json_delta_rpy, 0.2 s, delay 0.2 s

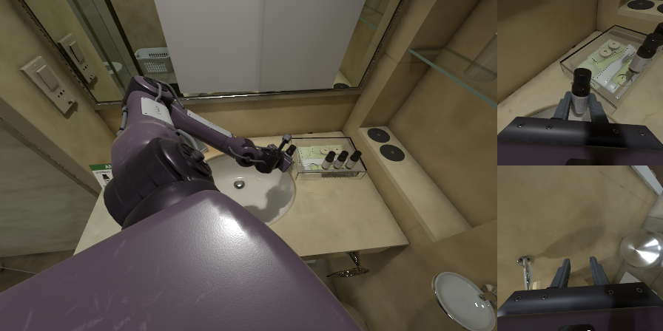R 297 -256 887, 77 -28 -58, -61 -4 -79, 36. L 502 404 904, 75 26 -61, 19 -97 -17, 31. Base. Head 57 52. Camera 93 64 1496, 33 51 -79, 84 -55 0

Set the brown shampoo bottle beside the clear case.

{"left": {"position": {"x": 25.2, "y": -27.8, "z": 6.5}, "rotation": {"roll": -1.1, "pitch": -7.7, "yaw": 0.0}, "grip": 0.22}}
